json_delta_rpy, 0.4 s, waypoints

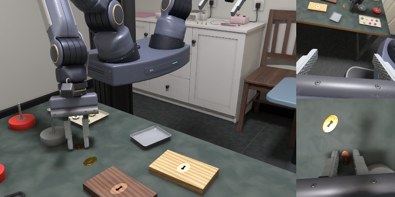R 361 -537 14, 21 -14 -97, -55 -84 0, 28. L 371 38 291, 2 -79 -62, -99 -11 10, 110. Camera 928 -867 407, -64 66 -40, 72 70 -1

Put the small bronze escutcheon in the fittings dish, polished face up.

{"right": {"position": {"x": 1.0, "y": 0.5, "z": 6.3}, "rotation": {"roll": 0.0, "pitch": -0.2, "yaw": 0.4}, "grip": 0.15}, "left": {"position": {"x": 0.0, "y": 0.3, "z": 0.2}, "rotation": {"roll": 0.0, "pitch": -0.1, "yaw": 0.0}}}
